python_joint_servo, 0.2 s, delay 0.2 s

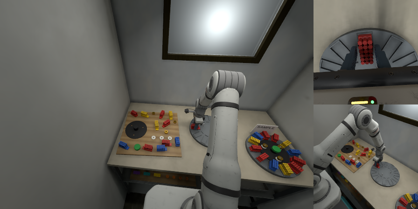R joints 7 50 97 -1 33 -96, 618 -76 55, 0 -1 -100, 100 0 0, 37. Torso joints 589. Base. Camera 7 158 807, 73 7 -67, 10 -99 0
arm.servo_j([0.131, 0.871, 1.698, -0.021, 0.572, -1.683])
arm.gripper.move(0.037)
torso.move(0.589)
base.move(0.000, 0.000, 0.000)

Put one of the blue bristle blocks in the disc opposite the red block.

arm.servo_j([0.119, 0.793, 1.740, -0.020, 0.607, -1.620])
